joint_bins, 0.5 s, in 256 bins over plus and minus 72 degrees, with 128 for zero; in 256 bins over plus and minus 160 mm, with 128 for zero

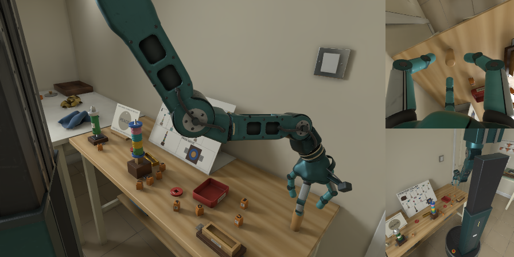R joints 11 21 66 -16 -50 -155, 550 -115 886, 0 0 -100, -87 50 0, 66, tips 0 -41 152, 36 21 152, -36 21 152. Torso joints 837. Base. Camera 53 -491 1351, 34 85 -41, 93 -37 2

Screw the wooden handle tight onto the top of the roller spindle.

126 130 115 123 139 135 95 128 132 128 125 126 128 131 126 128 128 128 128 128
